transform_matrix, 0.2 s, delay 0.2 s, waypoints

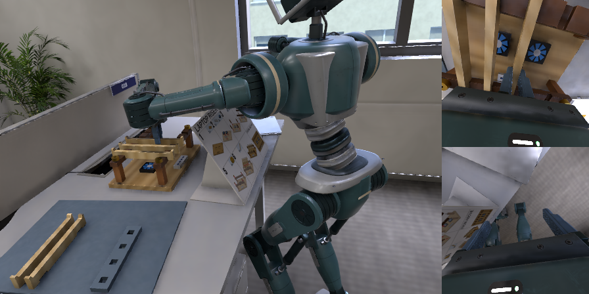R 326 -133 209, 0 0 -100, 0 -100 0, 110. L 472 366 122, -1 0 -100, 66 -75 0, 13. Base. Camera -617 766 605, 77 -48 -43, -56 -82 -9
right matrix: 1.000 0.000 0.000 0.326 0.000 -1.000 0.000 -0.133 0.000 0.000 -1.000 0.209; gripper: 0.110
left matrix: 0.748 0.664 -0.005 0.472 0.664 -0.748 -0.005 0.366 -0.007 0.000 -1.000 0.122; gripper: 0.013
base: 0.000 0.000 0.000

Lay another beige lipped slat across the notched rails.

right matrix: 1.000 0.000 0.000 0.327 0.000 -1.000 0.000 -0.133 0.000 0.000 -1.000 0.209
left matrix: 0.746 0.666 0.002 0.472 0.666 -0.746 -0.006 0.365 -0.003 0.006 -1.000 0.116; gripper: 0.007
base: 0.001 0.000 -0.001
